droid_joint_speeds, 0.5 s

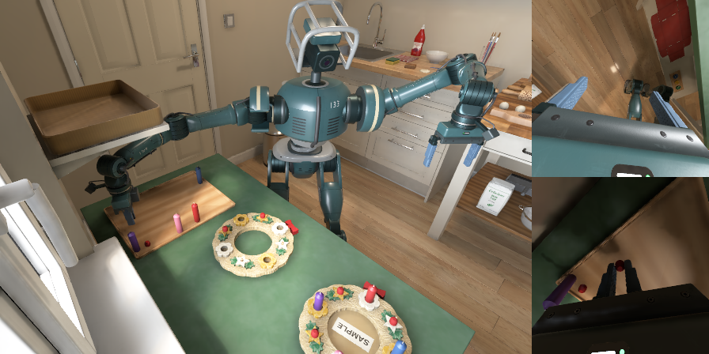R joints 76 73 -71 56 -98 93 -125, 434 -634 41, -1 -1 -100, -96 -29 1, 16. L joints -21 126 34 100 124 -91 28, 408 349 237, 0 0 -100, 0 -100 0, 110. Torso joints 262. Base. Camera 1138 -190 705, -82 0 -58, 0 100 -1

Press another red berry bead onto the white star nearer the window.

[0.02, -0.20, 0.04, 0.45, -0.02, 0.10, 0.64, 1.00, 0.00, 0.00, 0.00, 0.00, 0.00, 0.00, 0.00, 0.00, 0.000, 0.000, 0.000, 0.000]
